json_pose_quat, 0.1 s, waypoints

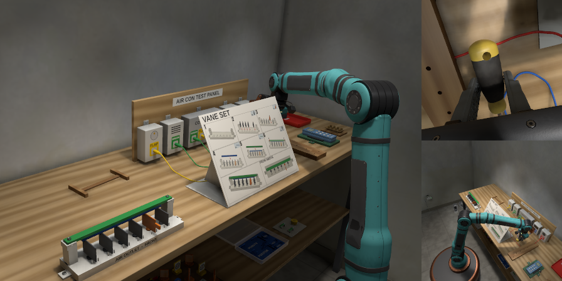R 680 -272 69, -1 9 -100, -9 99 9, 33. Base. Camera -306 1039 649, 67 -65 -36, -67 -74 6
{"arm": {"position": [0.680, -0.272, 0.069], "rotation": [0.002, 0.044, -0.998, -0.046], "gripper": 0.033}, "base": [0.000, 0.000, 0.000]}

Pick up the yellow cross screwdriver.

{"arm": {"position": [0.680, -0.272, 0.129], "rotation": [0.000, 0.044, -0.998, -0.042], "gripper": 0.023}}
